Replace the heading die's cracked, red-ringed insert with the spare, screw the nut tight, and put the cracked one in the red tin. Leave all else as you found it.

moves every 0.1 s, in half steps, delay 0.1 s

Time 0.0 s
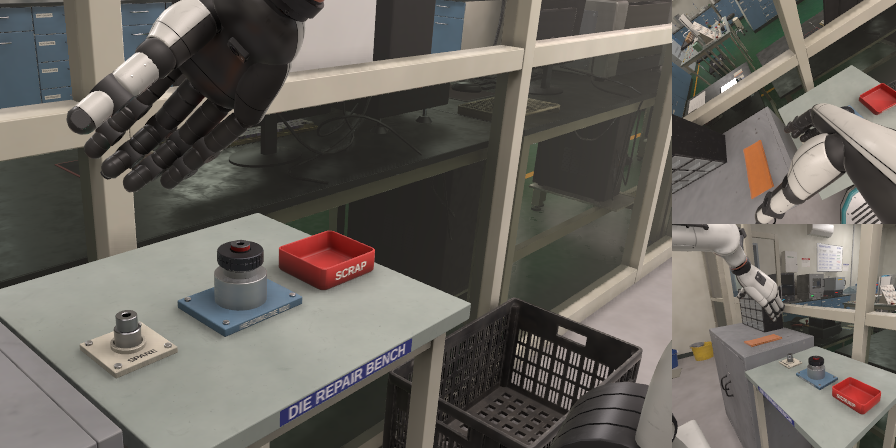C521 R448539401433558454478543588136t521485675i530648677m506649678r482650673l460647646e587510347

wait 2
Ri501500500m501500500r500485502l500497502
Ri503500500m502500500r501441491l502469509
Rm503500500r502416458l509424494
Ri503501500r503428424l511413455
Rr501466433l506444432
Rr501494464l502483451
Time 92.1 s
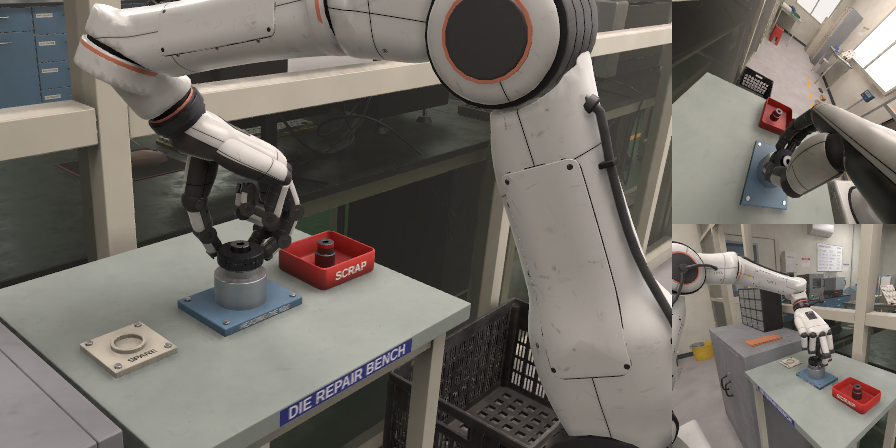C521 R469590461500600501586500551035t539542675i534595677m509602677r485561580l469559572e529510384

R502498497500500500500t487526492i498489497m499483495
hold
hold
hold
R501498498500500500500
hold
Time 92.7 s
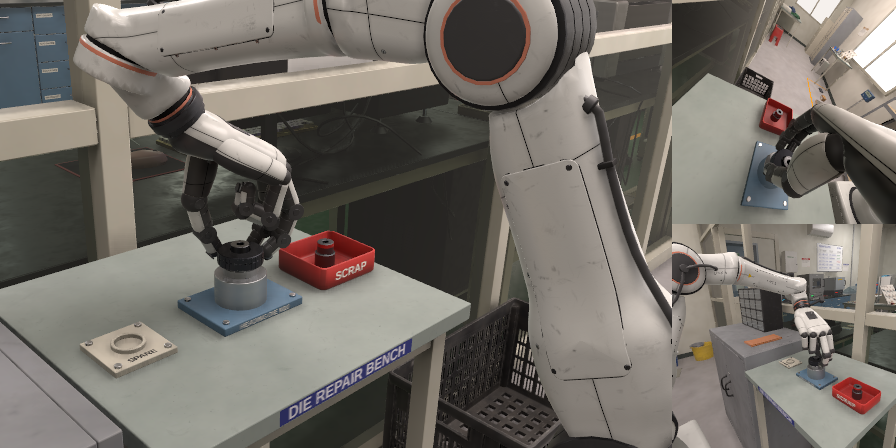C521 R469590462499600501586500551035t537542675i533594677m508602678r485561580l469559572e529511384

hold
Rt492526491i499492498m501482494
R503498500500500500500
hold
R502498497
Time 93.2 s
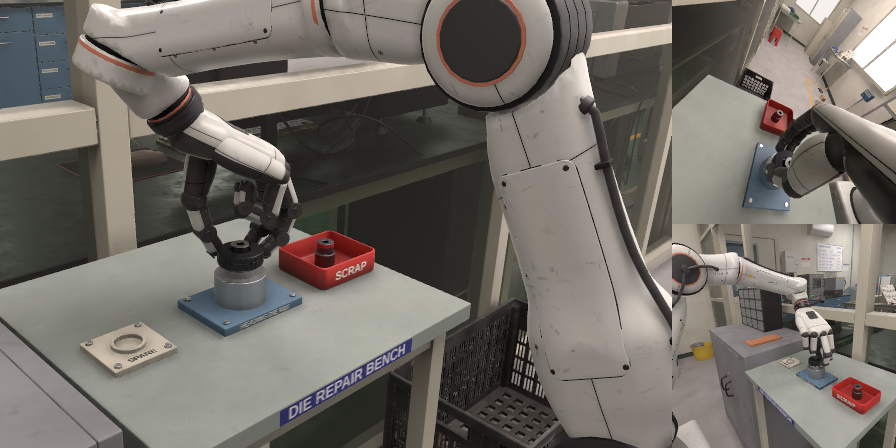C521 R468589463500600502586499550032t534542675i533590676m509601677r485561580l469559572e528511384

Rt494526491i499495498r501501499l499500500
Rr502501499l498500500
R504498491t496514496i500497499m500490497r501500500l499500500
R508498481497502500500t499501500i500499500m500499500
R512498476496502499500t499499500i500501500m500501500l501500500
R509500480t498498500i499501500m500501500
Rt495499500i499500500m500502500r499500500
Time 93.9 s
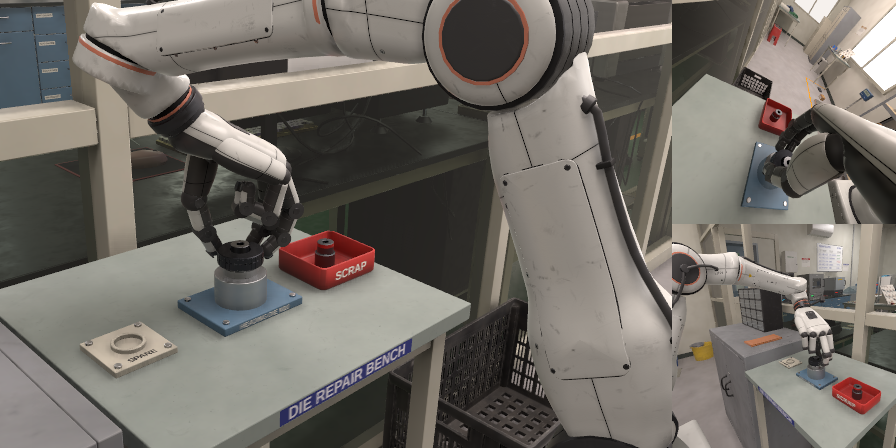C521 R469589462500600501587499550037t539540675i534594677m509603678r487561579l467559572e529511384

Rt495500500i499498500m500502500
Rt489491501i499506500m500508500r499497503l502498503
Rt486484501i499512500m500510500r500497509l501499504
Rt483483501i499514500m500507500r500499507l502498508
Rt487490500i500510500m500501500r500499504l501499505
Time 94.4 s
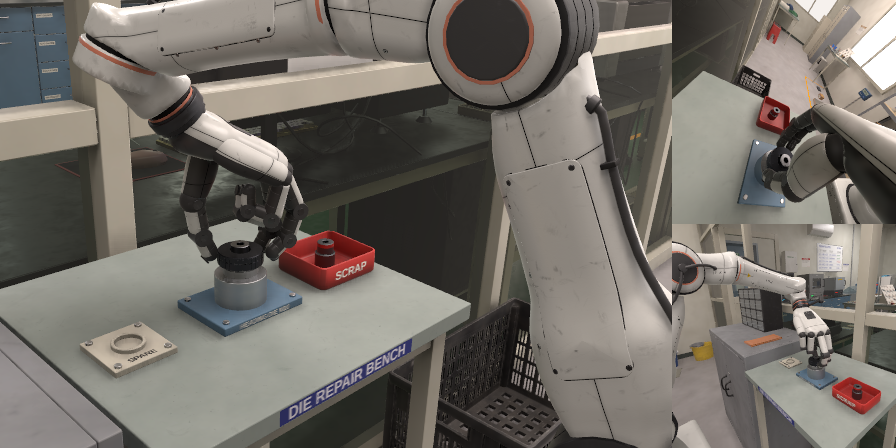C521 R470589460500600500587500549056t531529676i533603677m509611678r486558583l469557575e529510384

Rt495499500i501503500m500497500r500500503
Ri501499500l500500502
Rt502503500r500500503l500500502
Rr500500503l500500502
Rr500500503l501500502
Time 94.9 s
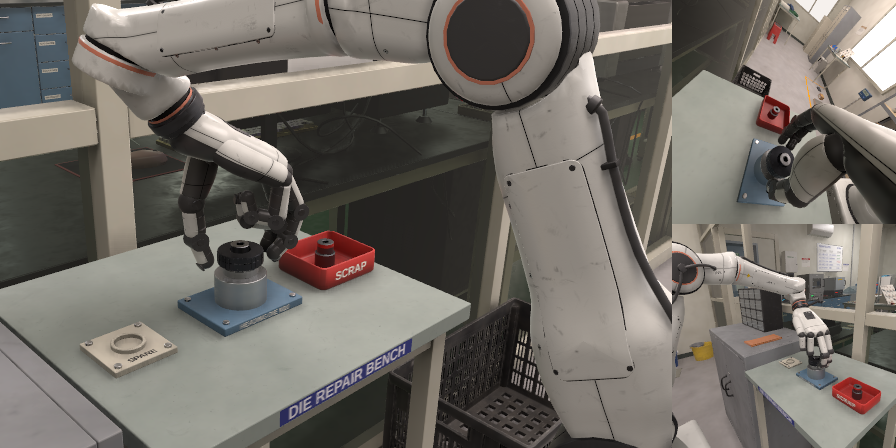C521 R470590460500600500587500549068t521522676i534611678m509610678r486558590l469556581e529510383

R501496498r500500503l501500502
R501498498500494500500l501500502
R501500498500482500500l500499502
R501500498500464500500
R504496498500442500500
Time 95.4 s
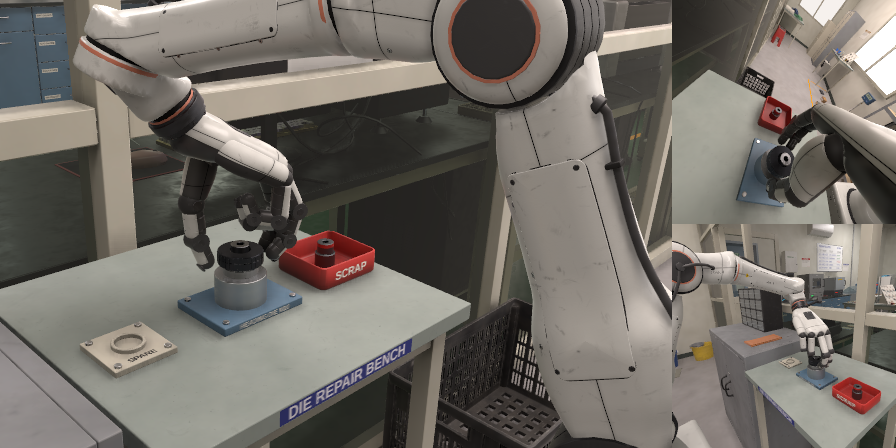C521 R469590460500600500584500555067t521522676i534611678m509610678r486558593l470556584e530510382

R504496498500428500500
R502496497502424501500
R502496497500426503500
R505496496500426503500
R504496498502424501500
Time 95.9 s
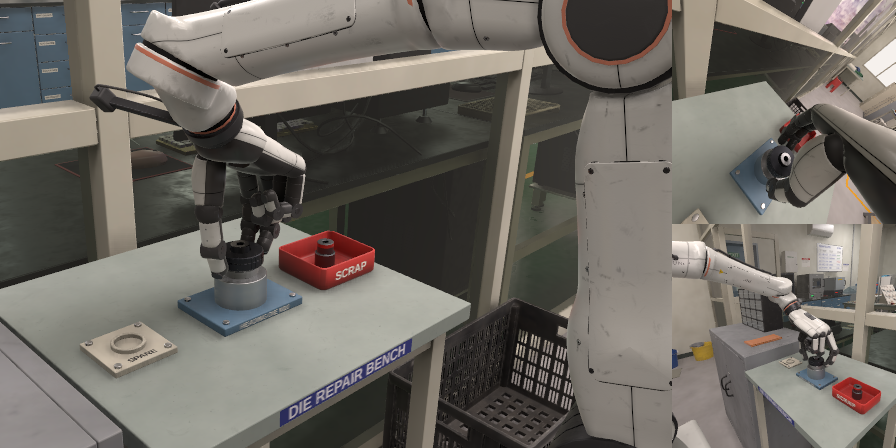C521 R470590459501600499534500594067t521522676i534611678m509610678r486558593l469555585e547504372

R504496498503424502500
R504496498502430504500
R506498499500440503500
R504498501500446503500
R503498502500460503500
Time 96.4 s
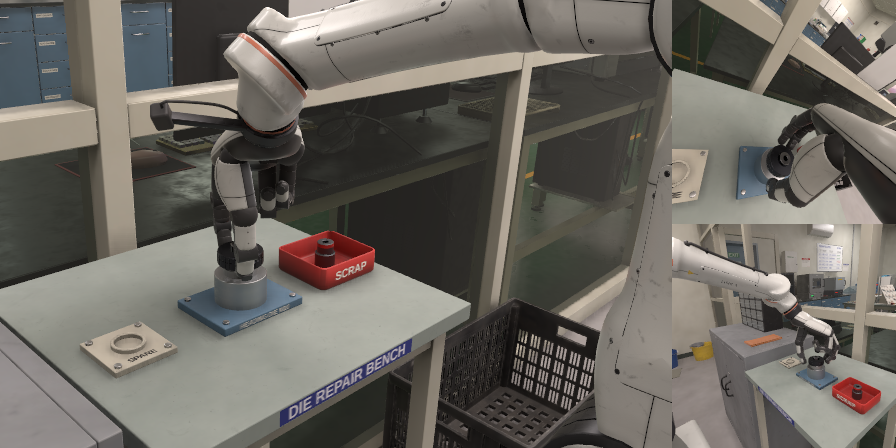C521 R470590459501600500468501595067t521522676i534611678m509610678r486558593l469555585e560504363

R503496502500482503500
R503496500500496503500
R503498500
hold
hold
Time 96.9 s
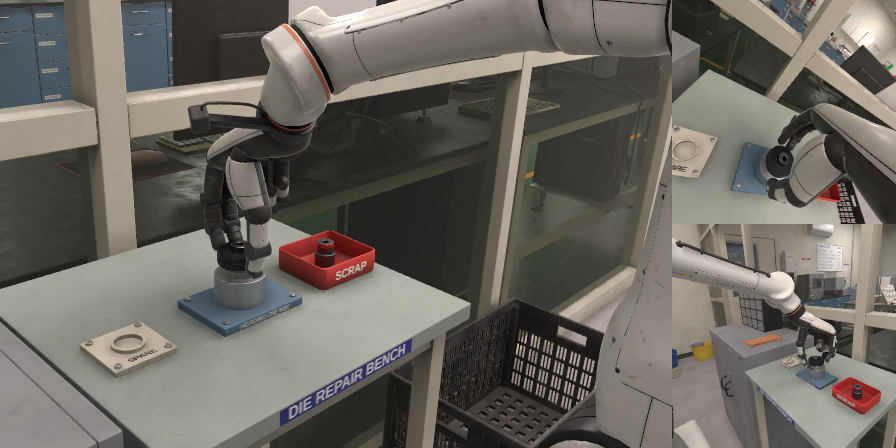C521 R470590459500600500450500587067t521522676i534611678m509610678r486558593l469555585e562504361

R500500500
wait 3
R501500498t500505500i500495500m500494500
Rt500511500i500489500m500489500
Rt500511500i500489500m500488500
R500498500t500510500i500489500m500499500
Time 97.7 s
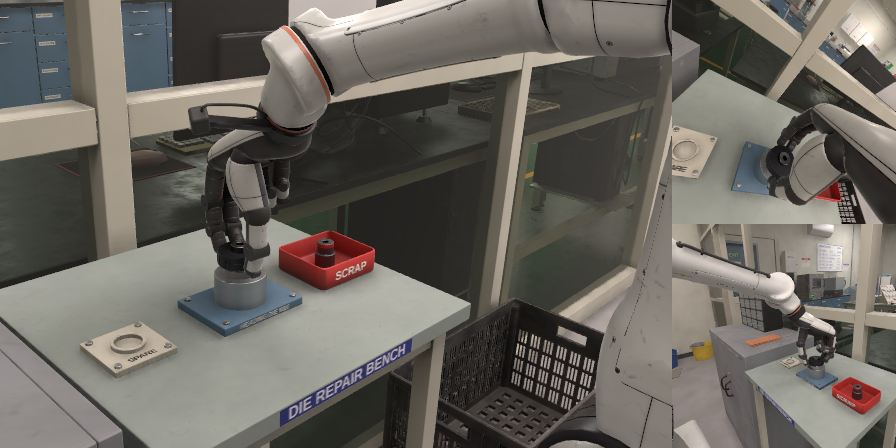C521 R470590459500600500451500587052t521530676i534603678m509604679r486558593l469555585e562504361

Rt500503499i499498499m499496498
Rt502519496i498492498m499489496r500500497l501501497
Rt503534490i498485496m499481494r500500496l501501496
Rt504538489i498482496m500480494r500500496
R501498498500508500500t504539488i498480495m500478493r500500496l501501496
R501498498500520500500r500500496
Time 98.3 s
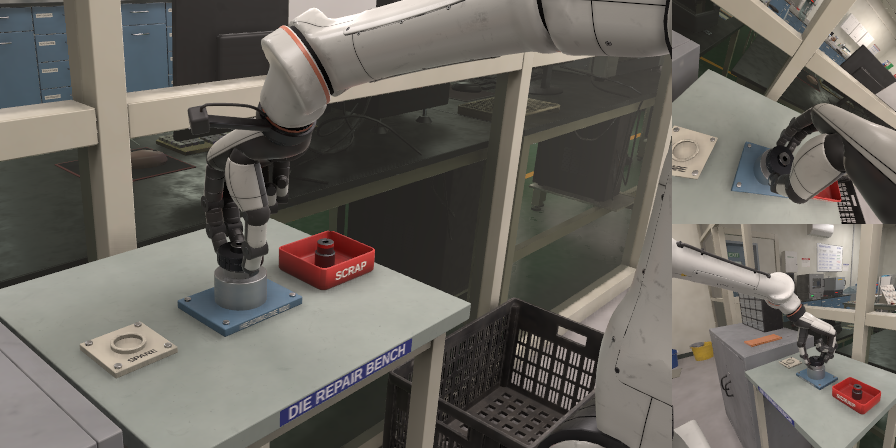C521 R470590459500600500451500587048t521532676i534601678m509602678r486558590l470556581e562504361

R500498500500530500500r500501496l501501497
R500498500500538500500r500501496l500501497
R502498501500542500500
R503498500500544500500t513539488m498476492r499501496l500501497
R503498500500494500500t517539489r499501496l500501497
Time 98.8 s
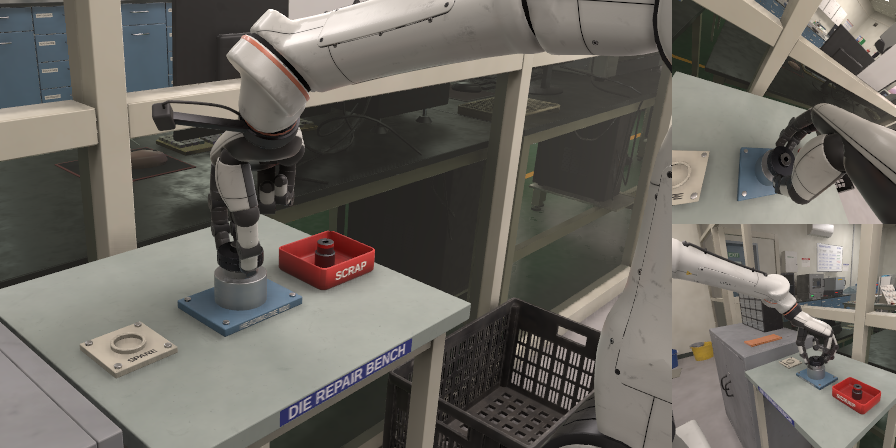C521 R469590459499600500476500597047t512533675i535599677m510604678r486558584l470558576e560504363

Rt521539489i496483496l500501497
Rr500502498
hold
hold
R500500500500518500500t517540488r499501499
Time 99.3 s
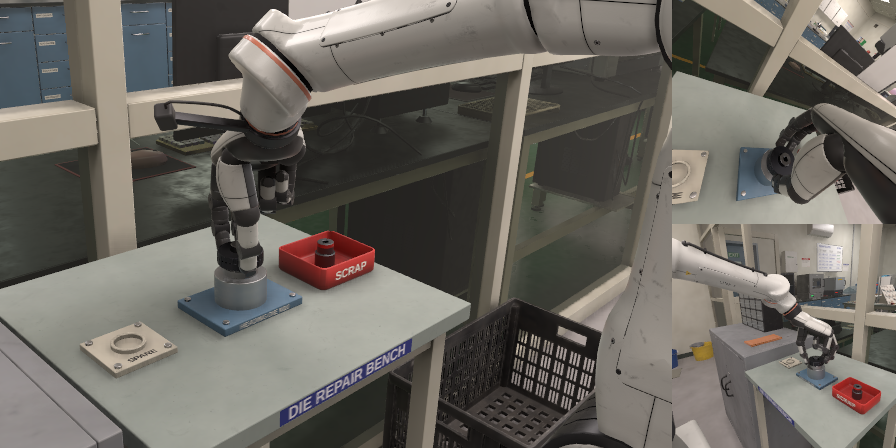C521 R470590459499600500471499596048t515532676i535600678m509603678r486560580l469559573e561504363

R500498500498532499500
R500498500498536499500t519540487i496481495
R506500499500532500500t508539487i496483495
R508500499501520498500t498533489m498475491
Rt489527491m499477492
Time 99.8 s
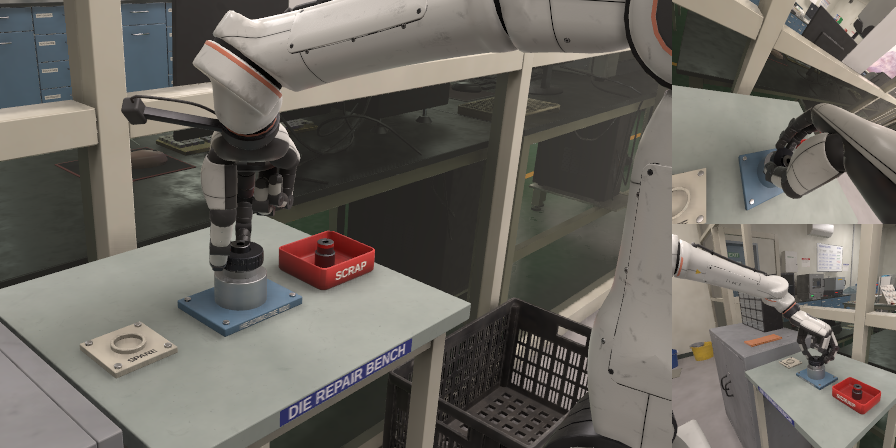C521 R468590459499600501493499600035t538543674i534595677m509603678r485561580l469559572e557504366

hold
hold
R503498500500500500500
hold
Ri499489497
hold
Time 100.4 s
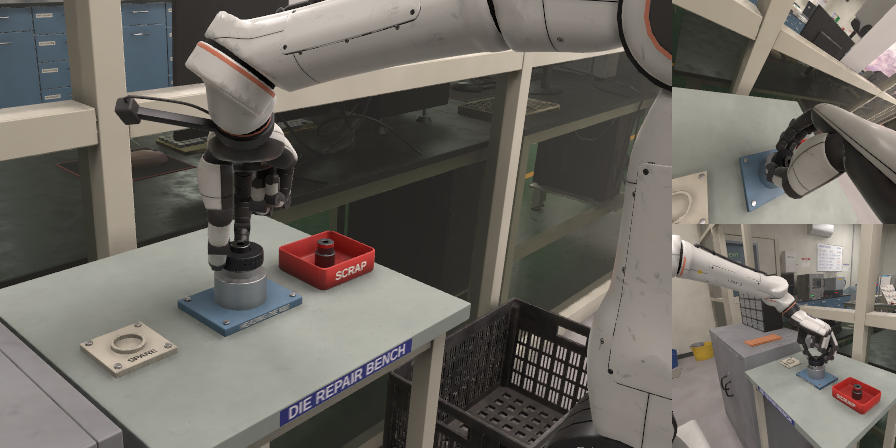C521 R467590459499600501494499600034t535543674i533594676m509603678r485561580l469559572e556504366

R503498500500500500500
hold
hold
hold
Rt495526490i498493498
R513500499t497514496i499497499m500488497r501500500l499500500
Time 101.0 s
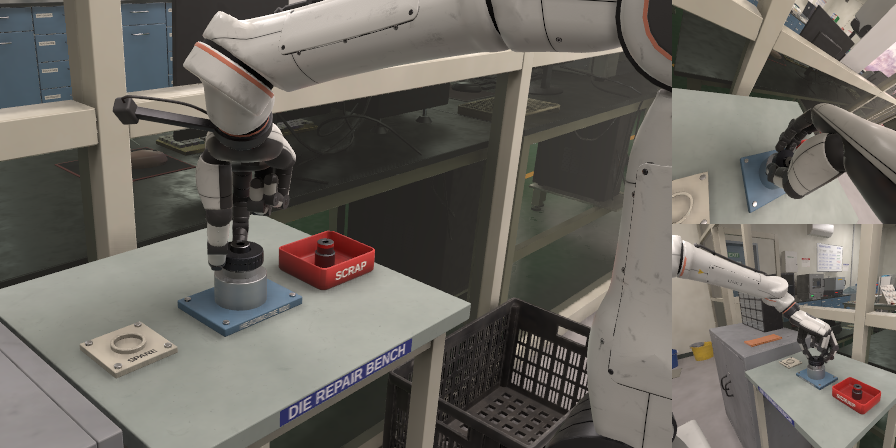C521 R466590459499600501494499600032t533543674i533591676m509603678r485561580l469559572e556504367

R520500499498500499500t500499500i500501500m500499500
R523500499497500498500m500501500
Rt498498500i500501500m499501500
R514500498500498497500t497499500m499501500r499500500l501500500
Rt497499500i499499499m500501499
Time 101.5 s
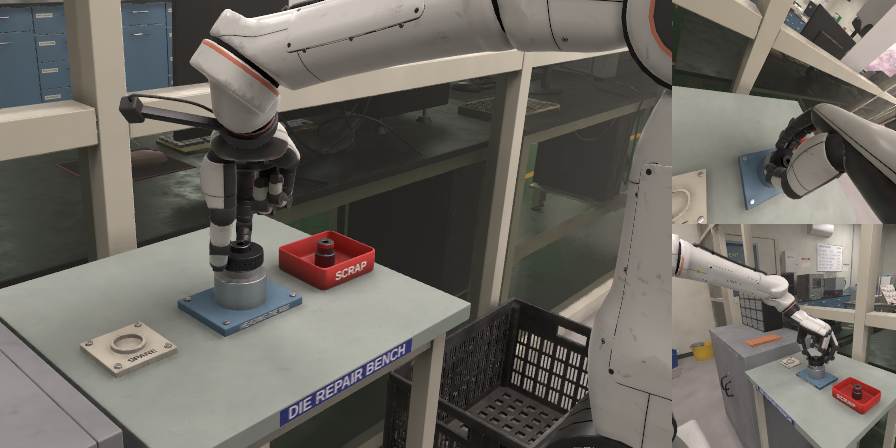C521 R468590459499600500494500600040t536540675i535596677m509606679r486561580l468559572e557503366

Rt492488501i498507500m500507499r499499502l501500502
R510500500498500499500t486478502i499515501m500513499r500497509l502496505
R507488500t483471501i499523501m500517500r500499507l502497509
R503464500t491481501i499519501m500510500r500499504l501499505
R505442503500502503500t498493500i500508500m500502500r500498505l500500503
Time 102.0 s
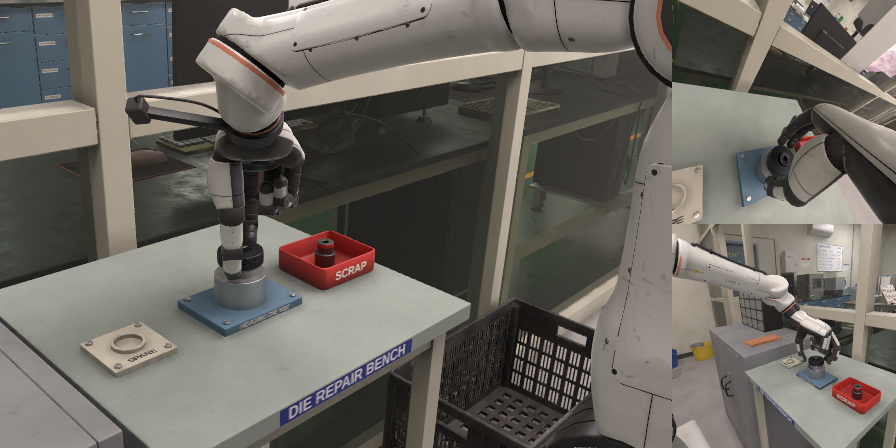C521 R470589459500600500493500600076t523519677i534613678m509619678r486558587l469556578e558503365

R513428509503508507500t502501500i500499500m500497500l500500502
R527432517505516511500r500498504
R540446526506524516500r500500503l501500502
R547462534506528519500t500501500r500501502l501500502
R550466533508530520500r500501502l501500502
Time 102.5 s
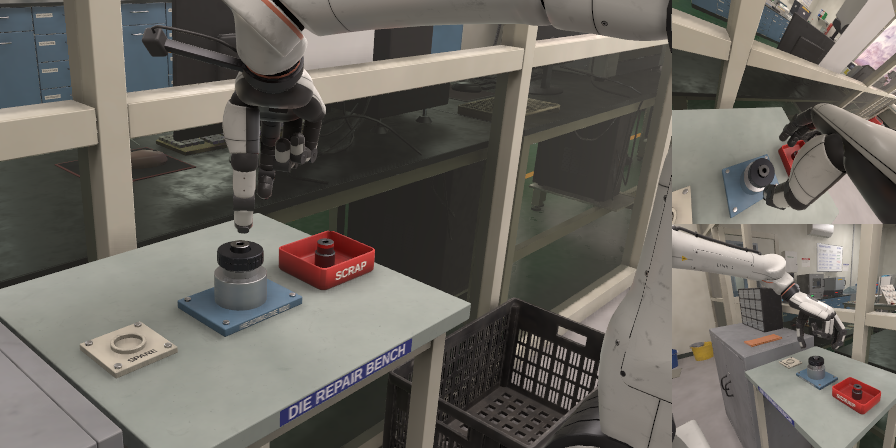C521 R474573463491600504504497600087t522512676i534620678m509621678r486556592l469556582e562504361

R548468532508530520500
R548470532509530519500
R547470534509532519500
R547470531508530520500
R547470531509530519500
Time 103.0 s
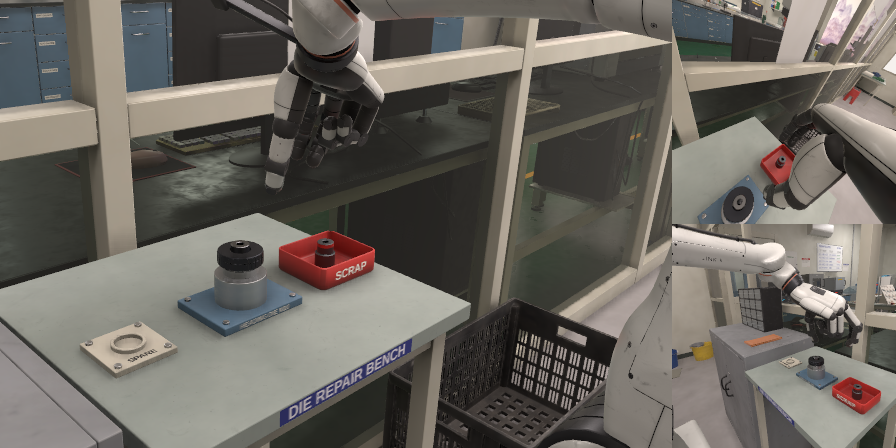C521 R488563473473595517536494593086t522513676i534620678m509620678r486557594l470556584e568505354

R546470532509530519500
R546470532508530520500
R546470532508530520500
R544472529507530517500
R540474526508528516500
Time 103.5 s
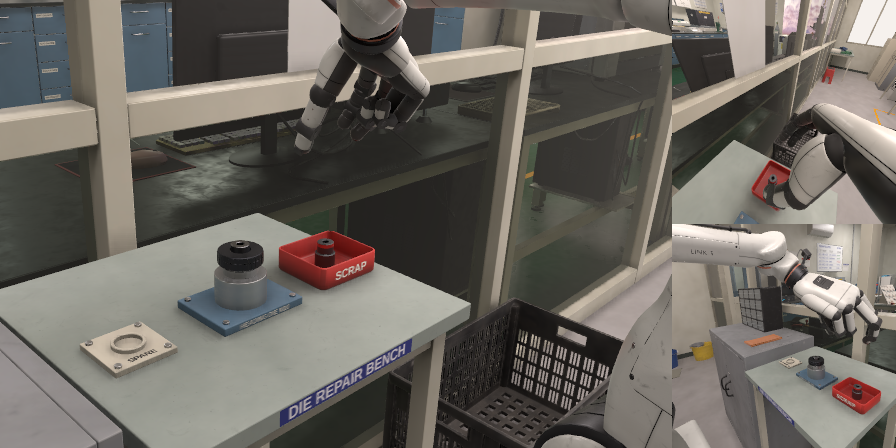C521 R500554483462586533562498579086t522513676i533620678m509620678r486557594l470556584e569505351

R534476524507524515500
R524482517505518511500
R513490509504510505500
R505498503502504501500
R502500501
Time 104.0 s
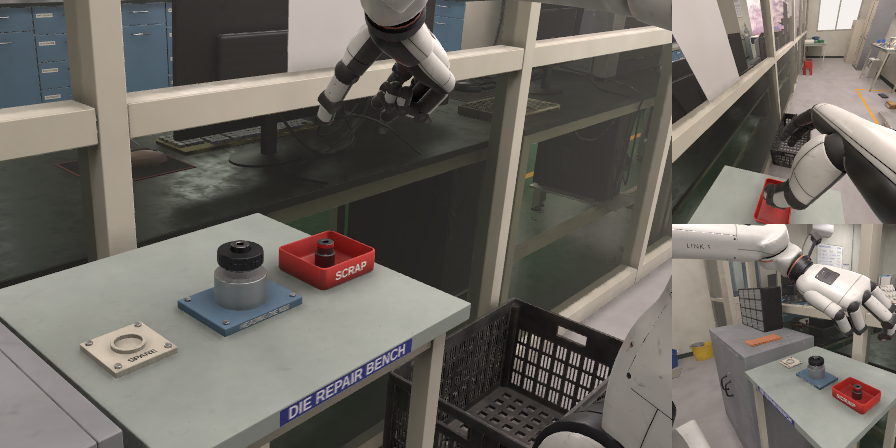C521 R506550488459581543574501567086t522513676i534620678m509620678r486557594l470556584e568505350

hold
hold
hold
hold
hold
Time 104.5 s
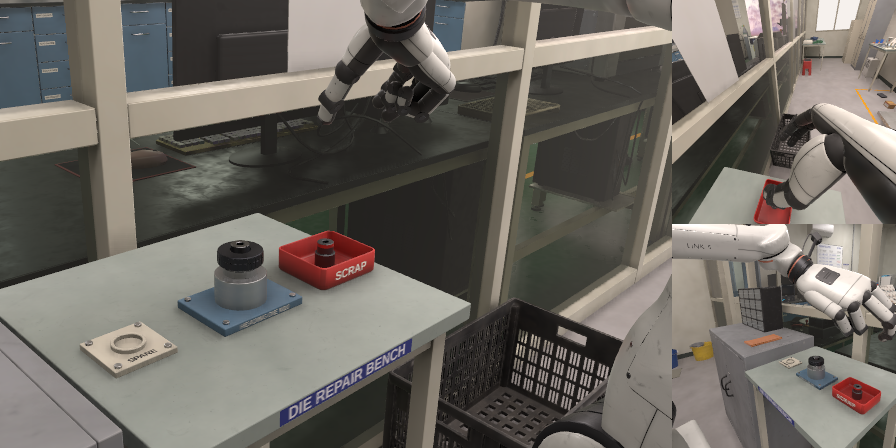C521 R506550488460581543574501567086t522513676i533620678m509620678r486557594l470556584e568505350

hold
hold
hold
hold
hold
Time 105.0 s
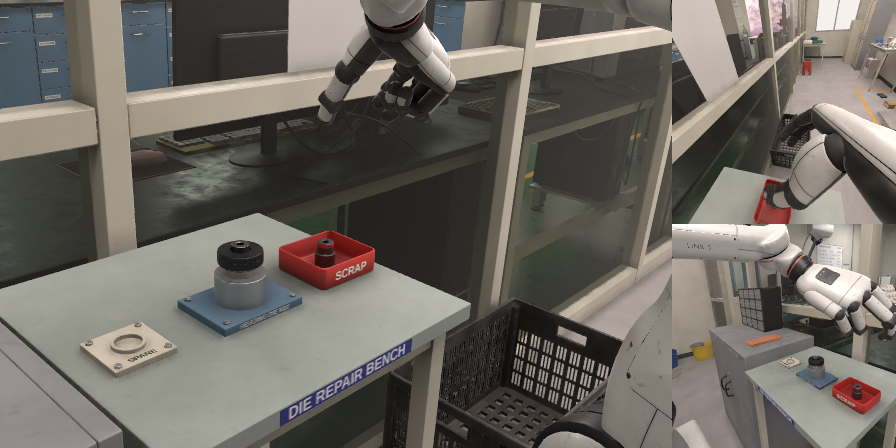C521 R506550488460581543574501567086t522513676i533620678m509620678r486557594l470556584e568505350

done
